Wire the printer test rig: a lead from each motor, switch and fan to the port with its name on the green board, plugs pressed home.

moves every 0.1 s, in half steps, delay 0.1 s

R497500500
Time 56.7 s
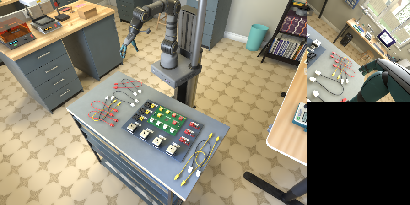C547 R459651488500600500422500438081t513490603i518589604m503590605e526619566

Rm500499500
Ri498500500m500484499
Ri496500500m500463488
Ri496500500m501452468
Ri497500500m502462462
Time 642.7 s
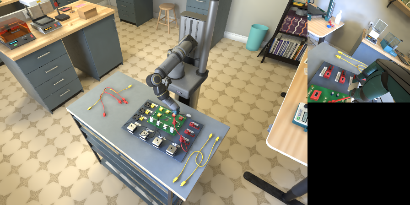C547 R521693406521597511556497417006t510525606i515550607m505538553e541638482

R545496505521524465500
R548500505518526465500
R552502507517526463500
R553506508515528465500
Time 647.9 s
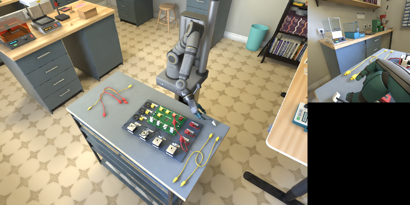C547 R561707411569570482476500403020t512517605i513562605m505536562e552628503

R502486480507506531500
R502492483506504523500
R502494490504504515500
R499496496501502507500
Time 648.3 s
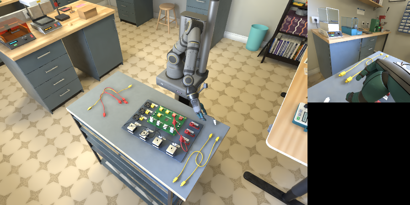C547 R561706408558580483473499404020t512517605i513562605m505536562e552627506

hold
hold
hold
hold
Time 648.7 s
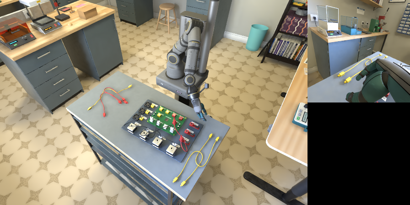C547 R561706408556581483472499404020t512517605i513562605m505536562e552627506

hold
hold
hold
hold
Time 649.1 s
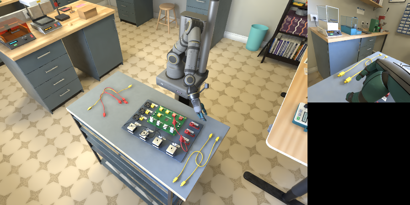C547 R561706408556581483472499404020t512517605i513562605m505536562e552627506

hold
hold
hold
hold
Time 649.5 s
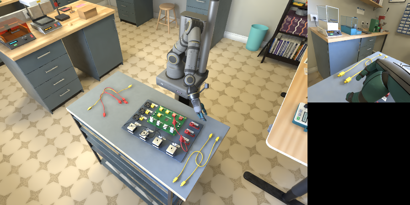C547 R561706408556581483472499404020t512517605i513562605m505536562e552627506

hold
hold
hold
hold
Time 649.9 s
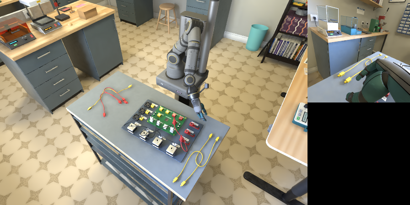C547 R561706408556581483472499404020t512517605i513562605m505536562e552627506

hold
hold
hold
hold
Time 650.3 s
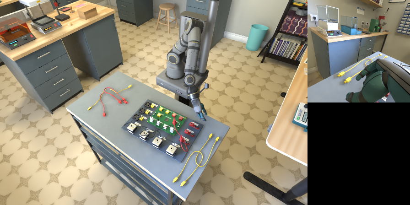C547 R561706408556581483472499404020t512517605i513562605m505536562e552627506

hold
hold
hold
hold
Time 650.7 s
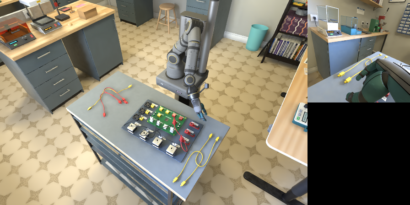C547 R561706408556581483472499404020t512517605i513562605m505536562e552627506

hold
hold
hold
hold
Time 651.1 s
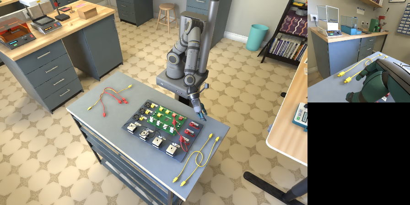C547 R561706408556581483472499404020t512517605i513562605m505536562e552627506

hold
hold
hold
E502500
E511500
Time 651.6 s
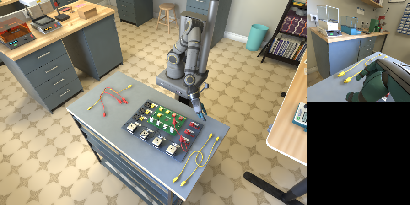C547 R561706408556581483472499404020t512517605i513562605m505536562e552627506

E530501
E554501
E581502
E606502
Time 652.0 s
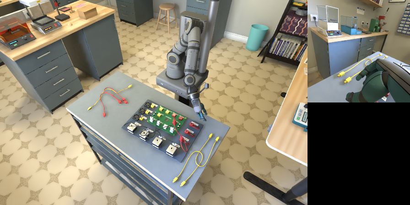C547 R561706408556581483472499404020t512517605i513562605m505536562e552627506

E629502
E649502
E666503
E678503
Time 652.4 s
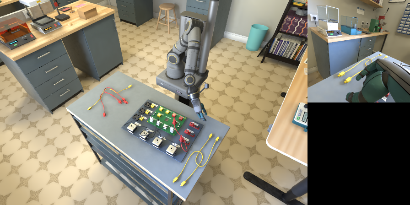C547 R561706408556581483472499404020t512517605i513562605m505536562e552627506

E686504
E689504
E688504
E682503
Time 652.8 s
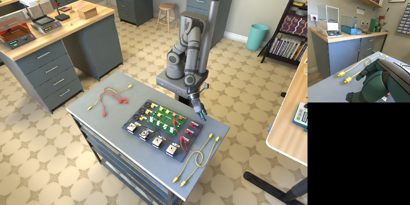C547 R561706408556581483472499404020t512517605i513562605m505536562e552627506

E671503
E657503
E638502
E616502
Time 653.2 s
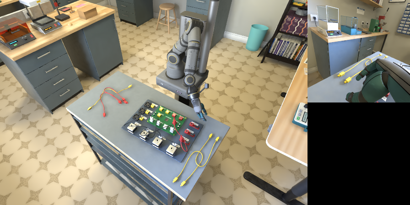C547 R561706408556581483472499404020t512517605i513562605m505536562e552627506

E591501
E564501
E538501
hold
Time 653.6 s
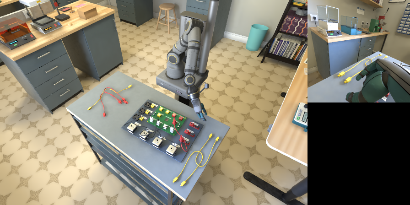C547 R561706408556581483472499404020t512517605i513562605m505536562e552627506

hold
hold
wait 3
E498500
E489501
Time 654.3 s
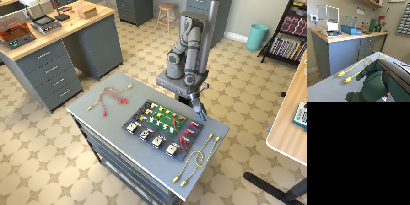C547 R561706408556581483472499404020t512517605i513562605m505536562e552627506

E471502
E447504
E421506
E397508
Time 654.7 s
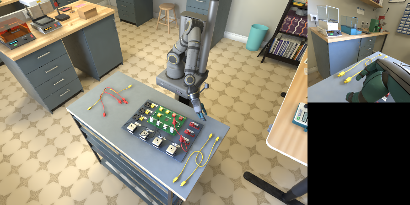C547 R561706408556581483472499404020t512517605i513562605m505536562e552627506

E374509
E354511
E337512
E324513
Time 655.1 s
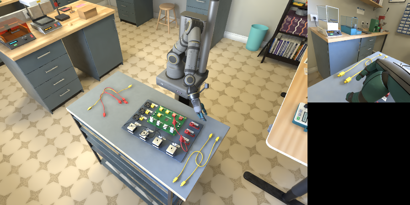C547 R561706408556581483472499404020t512517605i513562605m505536562e552627506

E315514
E310514
E310514
E314514
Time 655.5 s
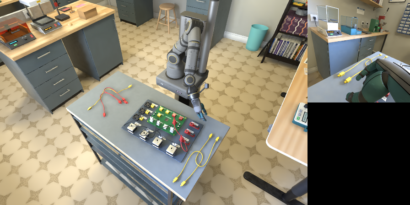C547 R561706408556581483472499404020t512517605i513562605m505536562e552627506

E322514
E334513
E349511
E369510
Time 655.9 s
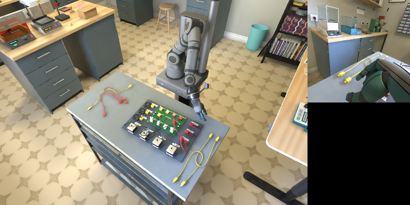C547 R561706408556581483472499404020t512517605i513562605m505536562e552627506

E391508
E416506
E443504
hold
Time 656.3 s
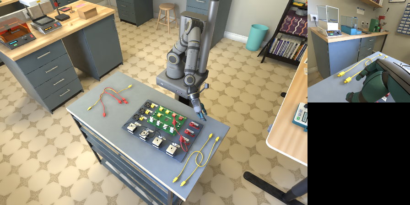C547 R561706408556581483472499404020t512517605i513562605m505536562e552627506

hold
hold
hold
hold
hold
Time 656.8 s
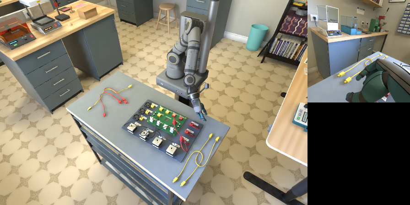C547 R561706408556581483472499404020t512517605i513562605m505536562e552627506

hold
B498500500
B492499500
B481499500
B469499500
B457498500
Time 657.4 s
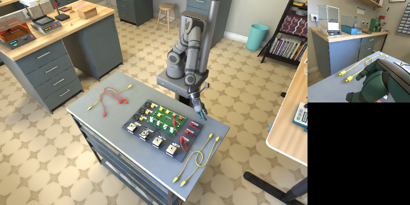C547 R563706410556581483472499404020t512517605i513562605m505536562e554627509

B448497500
B440497500
B435497500
B431497500
